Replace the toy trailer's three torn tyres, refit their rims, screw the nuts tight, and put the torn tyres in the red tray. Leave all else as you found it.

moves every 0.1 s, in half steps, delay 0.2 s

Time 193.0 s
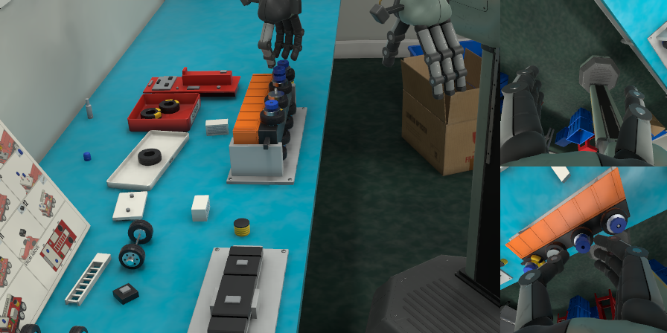C529 R506656646500600500555500584037t500469645i523524647m500524647r477524647e505561716 L561625540501600500451500587126t500576645i523426647m500426647r477426647e632542518

R500506500t500501500i500501500m500501500r500501500
R499516498t500501500
R499524498i500501500m500501500r500501500
R502526499t500502500i500498500m500498500r500498500
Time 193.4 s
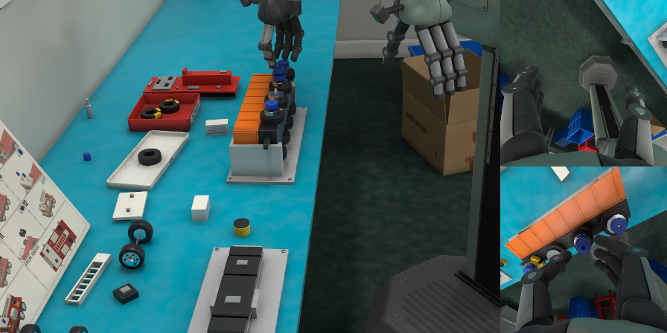C529 R506658646500600500555500584035t500472645i523525647m500525647r477525647e505562715 L561625540501600500451500587126t500576645i523426647m500426647r477426647e632542518

R503520501t500505500i500495500m500495500r500495500
R503514501i500495500m500495500
R501506502t500505500i500495500m500495500r500495500
Rt500505500i500495500m500495500r500495500
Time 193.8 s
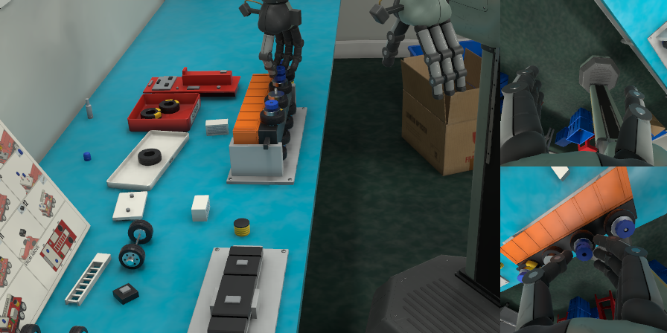C529 R506663645500600500555500584029t500475645i523522647m500522647r477522647e503564714 L561625540501600500451500587126t500576645i523426647m500426647r477426647e632542518

Rt500505500
Rt500502499i500499499m500498499r500499499
Rt500506498i500498499m500496498r500498499
Rt500511496i500496498m500493497r500496498
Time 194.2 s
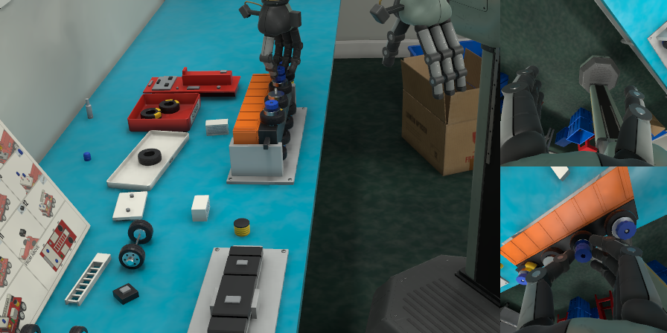C529 R506663645500600500555500584024t500478645i523517646m500520647r477517646e503565714 L561625540501600500451500587126t500576645i523426647m500426647r477426647e632542518

Rt500511496
Rt500511496i500495499m500490497r500496499
Rt500509497m500488497
Rr500498500
